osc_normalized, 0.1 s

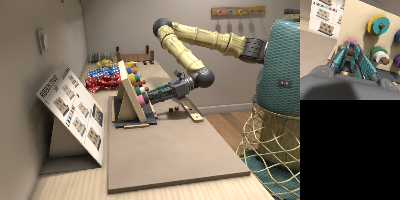R 766 -371 901, 74 -61 -29, -64 -77 0, 15. Base. Camera 1474 235 1262, -70 -61 -37, -65 76 -2

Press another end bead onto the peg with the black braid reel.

[0.000, 0.000, 0.000, 0.000, 0.000, 0.000, 1.00, 0.000, 0.000, 0.000]
